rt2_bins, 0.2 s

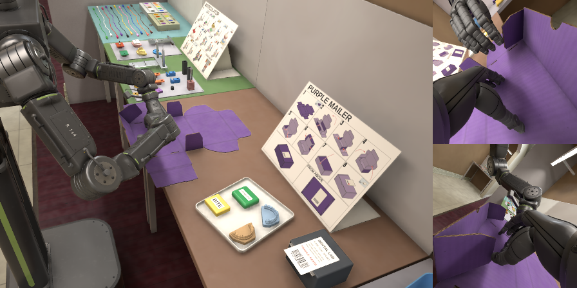R 397 -45 73, 0 43 -90, -1 90 43, 45, tips 13 11 104, 18 68 106, 3 70 105, -10 70 102, -23 71 91. L 439 42 13, 1 -2 -100, -20 98 -2, 81, tips 12 11 103, 18 -89 104, 3 -90 105, -11 -90 102, -24 -87 86. Base. Camera 164 -1087 807, 35 73 -59, 92 -39 6

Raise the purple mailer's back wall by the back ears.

0 153 118 130 114 130 123 149 128 134 128 128 121 128 128 121 128 128 120 128 128 121 128 128 128 128 128 128 128 0 128 128 128 128 128 128 128 128 129 128 128 128 128 128 128 128 128 128
